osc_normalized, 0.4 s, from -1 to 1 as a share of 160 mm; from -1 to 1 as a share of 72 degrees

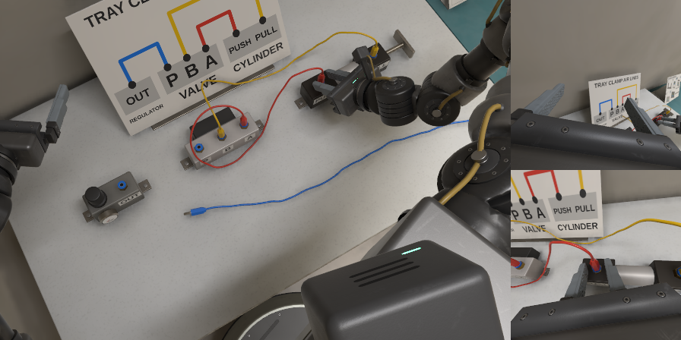R 422 -492 79, 78 -5 -62, -6 -100 1, 31. L 667 -16 397, 59 -76 -27, -79 -61 -1, 110. Camera 154 34 1119, 22 -25 -94, -75 -66 0

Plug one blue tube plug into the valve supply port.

[-0.259, 0.134, 0.285, -0.002, 0.003, 0.007, 0.43, 0.000, 0.000, 0.000, 0.000, 0.000, 0.000, -1.00]
